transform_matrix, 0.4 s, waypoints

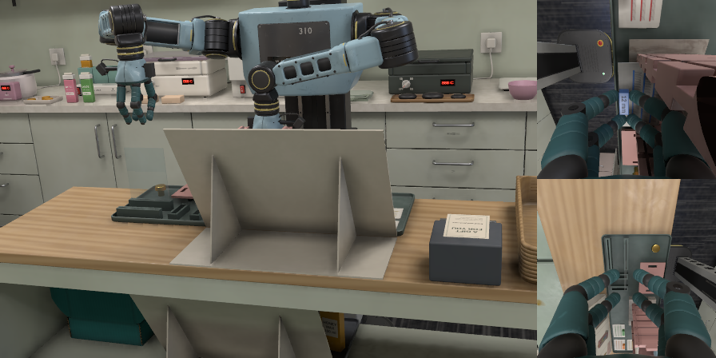R 492 -277 234, 0 0 -100, -100 -1 0, 16, tips 19 -16 131, 19 16 131, -19 16 131, -19 -17 131. L 363 -9 79, -3 -3 -100, 100 -1 -3, 12, tips 19 11 130, 19 -17 131, -19 -7 130, -19 8 130. Base. Camera 1896 513 555, -90 -31 -30, -30 95 -7
right matrix: 0.008 -1.000 0.000 0.492 -1.000 -0.008 0.003 -0.277 -0.003 0.000 -1.000 0.234; gripper: 0.016; thumb: 0.019 -0.016 0.131; index: 0.019 0.016 0.131; middle: -0.019 0.016 0.131; ring: -0.019 -0.017 0.131
left matrix: 0.010 1.000 -0.028 0.363 0.999 -0.011 -0.030 -0.009 -0.030 -0.027 -0.999 0.079; gripper: 0.012; thumb: 0.019 0.011 0.130; index: 0.019 -0.017 0.131; middle: -0.019 -0.007 0.130; ring: -0.019 0.008 0.130
base: 0.000 0.000 0.000

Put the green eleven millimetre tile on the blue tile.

right matrix: 0.008 -1.000 0.000 0.493 -1.000 -0.008 0.003 -0.277 -0.003 0.000 -1.000 0.233; thumb: 0.019 -0.017 0.131; middle: -0.019 0.017 0.131; ring: -0.019 -0.017 0.130
left matrix: 0.011 1.000 -0.028 0.363 0.999 -0.012 -0.030 -0.009 -0.030 -0.027 -0.999 0.079; gripper: 0.032; thumb: 0.019 0.023 0.131; index: 0.019 -0.024 0.131; middle: -0.019 -0.021 0.131; ring: -0.019 0.022 0.131
